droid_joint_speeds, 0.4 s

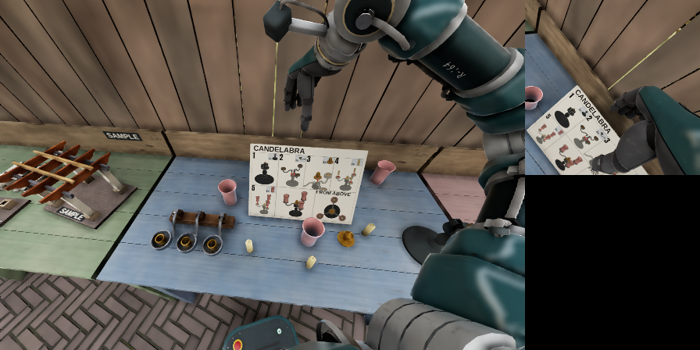R joints 113 61 -74 119 -94 96 -124, 465 -190 466, 1 0 -100, 100 1 1, 74, tips 15 6 126, 21 93 127, 4 96 125, -12 97 122, -28 97 106. Torso joints 762. Base. Camera 130 -25 663, 66 -17 -74, -25 -97 0

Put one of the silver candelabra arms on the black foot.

[-0.15, -0.60, -0.26, 0.26, -0.34, -0.10, 0.82, 0.24, 0.000, -0.010, -0.003, 0.000, 0.004, -0.003, 0.000, -0.003, 0.000, 0.000, 0.000, 0.000, 0.000, 0.000, 0.000, 0.000, 0.001, 0.001, -0.001]
